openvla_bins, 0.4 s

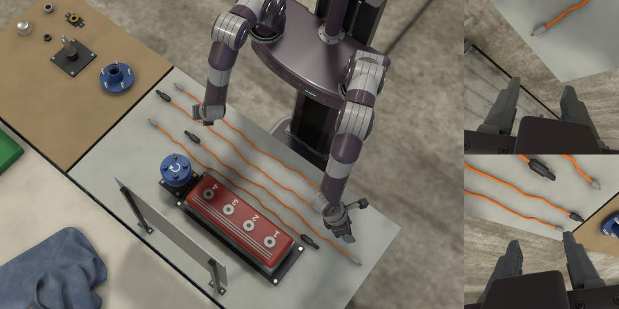R -101 -143 1845, -20 -1 98, -98 7 -20, 52. L 371 244 1675, 45 47 76, -5 -83 55, 52. Base. Camera 1852, -1 -41 -91

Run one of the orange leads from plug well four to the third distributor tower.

106 148 181 167 99 71 141 156 169 163 132 190 169 140 128 128 128
